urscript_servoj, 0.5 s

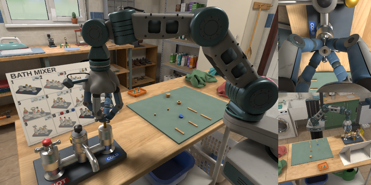R joints -24 -45 36 65 1 79 100, 384 506 175, 0 0 -100, 85 -53 0, 18, tips 0 -19 157, 19 0 157, 0 19 157, -19 0 157. Torso joints 572. Base. Camera -105 592 478, 84 -36 -41, -39 -92 2
servoj([-0.4173, -0.7825, 0.6238, 1.1349, 0.0161, 1.3801, 1.7412])
rq_move(226)
set_thumb([0.000, -0.019, 0.157])
set_index([0.019, 0.000, 0.157])
set_middle([0.000, 0.019, 0.157])
set_ring([-0.019, 0.000, 0.157])
set_torso([0.572])
set_base([0.000, 0.000, 0.0000])

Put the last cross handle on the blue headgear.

servoj([-0.4111, -0.7874, 0.6274, 1.1468, 0.0115, 1.3636, 1.7437])
rq_move(249)
set_thumb([0.000, -0.007, 0.151])
set_index([0.001, 0.000, 0.148])
set_middle([-0.001, -0.001, 0.147])
set_ring([-0.004, 0.000, 0.150])
set_base([0.000, 0.000, 0.0001])
